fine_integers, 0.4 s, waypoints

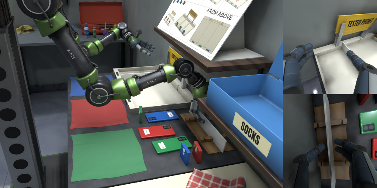R 667 -377 64, 8 -36 -93, -99 5 -11, 24, tips 0 -21 145, 12 19 146, -12 20 146. L 644 275 145, 78 -45 -44, -50 -86 0, 89, tips 0 54 146, 12 -52 147, -12 -52 147. Base. Camera 137 -1103 625, 28 84 -47, 95 -30 3
66742,-37684,6442,19884,-21254,4853,2368,0,-2100,14532,1151,1940,14608,-1151,2016,14622,64449,27494,14460,23666,-6354,14787,8921,0,5382,14580,1152,-5250,14676,-1151,-5248,14683,0,0,0

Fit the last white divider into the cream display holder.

66706,-37740,5596,19885,-21264,4866,2381,0,-2106,14529,1151,1910,14601,-1152,1937,14617,64450,27488,14457,23663,-6350,14785,8954,0,5350,14574,1152,-5252,14670,-1151,-5216,14679,4,14,2
